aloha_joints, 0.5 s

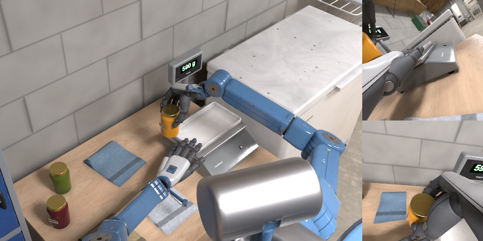R joints 37 63 -26 92 68 -59 40, 813 -509 285, 13 43 -89, 96 -29 0, 71, tips 21 20 177, 30 112 178, 5 113 178, -18 106 173, -39 108 155. L joints 61 -15 -103 46 33 3 39, 694 -491 36, 17 -51 -84, -29 79 -54, 42, tips 79 -147 106, 38 -204 137, 6 -218 145, -25 -206 137, -56 -171 125. Torso joints 299. Camera -162 452 1490, 51 -54 -67, -70 -71 3
[1.063, -0.265, -1.801, 0.808, 0.579, 0.047, 0.672, 0.31, 0.079, -0.147, 0.106, 0.038, -0.204, 0.137, 0.006, -0.218, 0.145, -0.025, -0.206, 0.137, -0.056, -0.171, 0.125, 0.638, 1.095, -0.457, 1.608, 1.187, -1.024, 0.702, 0.52, 0.021, 0.020, 0.177, 0.030, 0.112, 0.178, 0.005, 0.113, 0.178, -0.018, 0.106, 0.173, -0.039, 0.108, 0.155, 0.299]

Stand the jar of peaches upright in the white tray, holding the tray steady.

[1.071, -0.268, -1.817, 0.805, 0.588, 0.045, 0.684, 0.31, 0.079, -0.147, 0.106, 0.038, -0.202, 0.139, 0.006, -0.218, 0.145, -0.026, -0.202, 0.142, -0.056, -0.174, 0.121, 0.566, 1.199, -0.401, 1.528, 1.132, -0.969, 0.849, 0.42, 0.023, 0.048, 0.173, 0.029, 0.096, 0.176, 0.006, 0.103, 0.176, -0.018, 0.106, 0.173, -0.039, 0.108, 0.155, 0.298]
